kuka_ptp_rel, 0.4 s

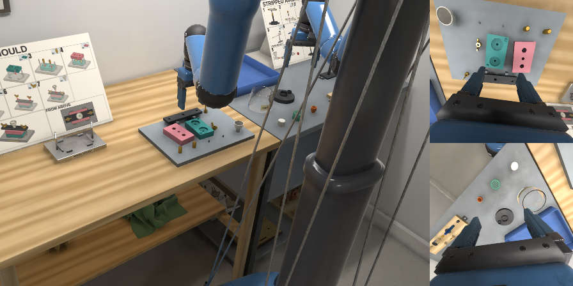R joints 15 12 99 0 -111 2, 486 -325 198, 0 0 -100, 30 96 0, 94. L joints -16 8 89 0 -97 24, 471 101 116, 0 1 -100, -14 99 1, 68. Torso joints 845. Base. Camera -693 681 844, 71 -42 -56, -45 -89 10

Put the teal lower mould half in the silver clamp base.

R: PTP_REL {A1 -0.02, A2 -0.02, A3 0.05, A4 -0.01, A5 -0.02, A6 0.02}
L: PTP_REL {A1 -2.84, A2 0.27, A3 -4.40, A4 -0.29, A5 3.87, A6 3.61}
